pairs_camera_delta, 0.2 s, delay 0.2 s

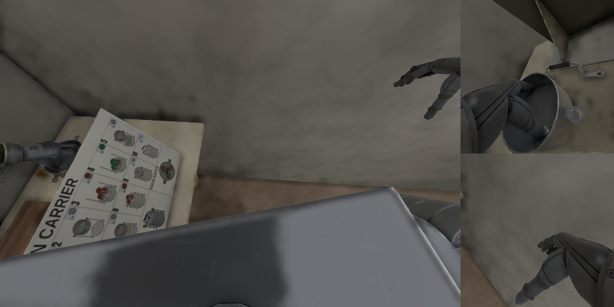R 411 -124 379, 0 46 89, -17 -87 45, 81, tips 13 -11 103, 18 89 104, 3 90 105, -11 90 102, -24 88 86. L -557 32 583, 0 46 89, -74 60 -31, 81, tips 1 1 104, 18 -104 97, 3 -106 102, -8 -33 55, -18 -33 50. Base. Camera 617, 0 -46 -89

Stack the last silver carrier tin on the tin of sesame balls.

R: position x=+1 y=+0 z=+0 | L: position x=+78 y=-37 z=-43 rotation rx=+0.2 ry=+0.1 rz=-0.1 thumb thumb_x=+0 thumb_y=+26 thumb_z=-12 index index_x=+4 index_y=-11 index_z=-9 middle middle_x=-2 middle_y=-13 middle_z=-8 ring ring_x=+0 ring_y=+0 ring_z=+0 little little_x=+0 little_y=+0 little_z=+0 | base forward=+0 left=+0 turn_left=+0.0
